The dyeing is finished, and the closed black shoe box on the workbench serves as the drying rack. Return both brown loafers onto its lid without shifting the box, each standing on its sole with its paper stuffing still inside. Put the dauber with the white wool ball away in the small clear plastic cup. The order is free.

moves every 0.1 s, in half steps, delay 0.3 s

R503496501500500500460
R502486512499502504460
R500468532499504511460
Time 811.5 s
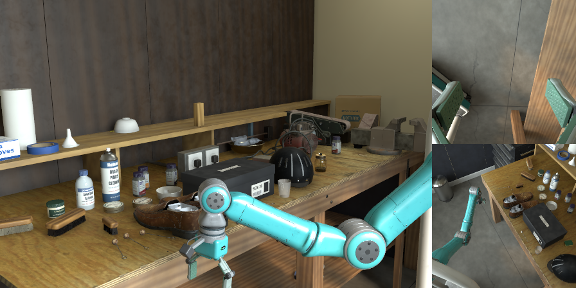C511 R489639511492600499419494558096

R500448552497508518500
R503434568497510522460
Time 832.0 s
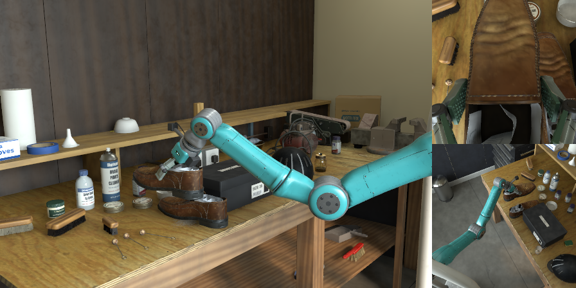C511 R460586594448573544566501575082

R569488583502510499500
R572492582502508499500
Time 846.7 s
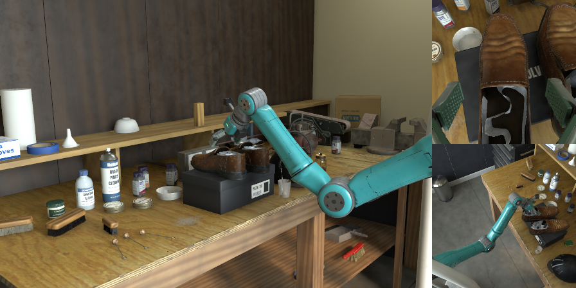C511 R503572643459568561584501555096

R577474452506500513500
R570480456505500509500
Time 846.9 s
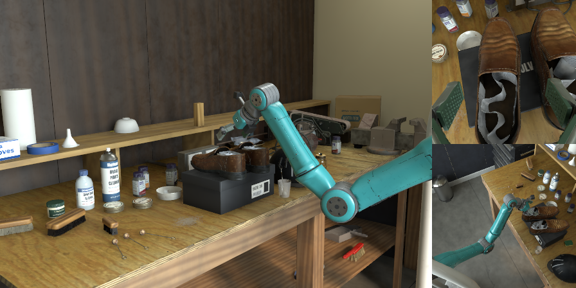C511 R510567638456564563583504555096

R553486468502500508500
R535490478
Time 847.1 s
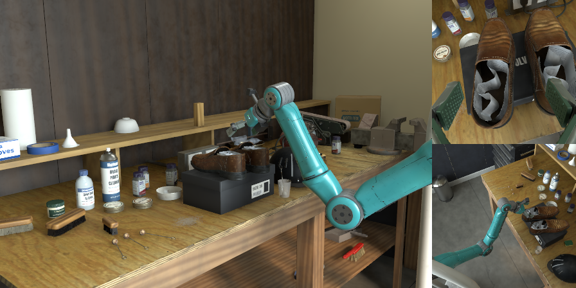C511 R519563633452560564583508555096

R520496489501502502500
hold
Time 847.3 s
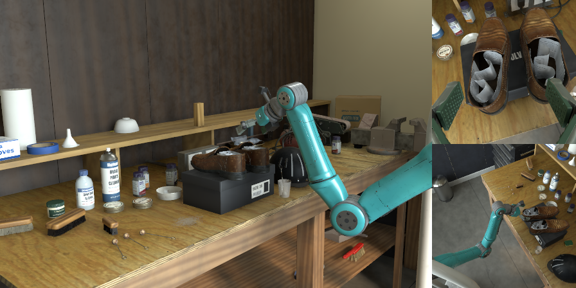C511 R526561628450557565583510556096

R502498499500500500500
hold
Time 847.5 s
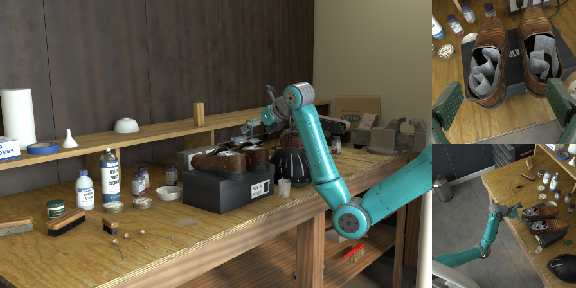C511 R529561626449556565583511555096

hold
hold
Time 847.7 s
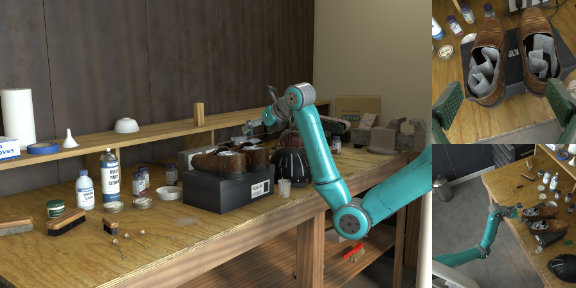C511 R529561626449555566583511555096

hold
hold
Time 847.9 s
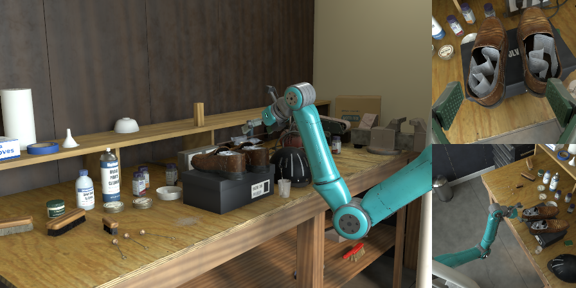C511 R529561626449555566583511555096

hold
hold
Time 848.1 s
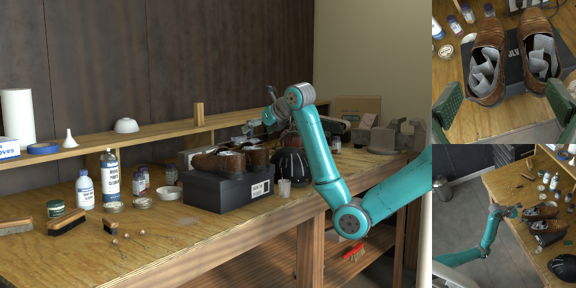C511 R529561626449555566583511555096

hold
hold
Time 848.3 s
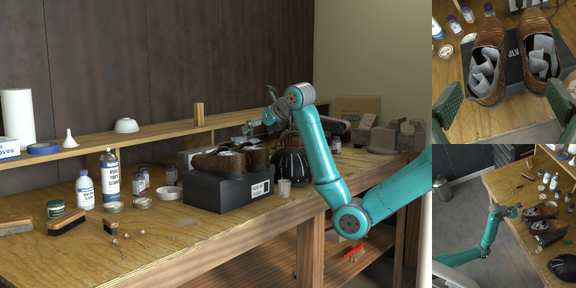C511 R529561626449555566583511555096

done
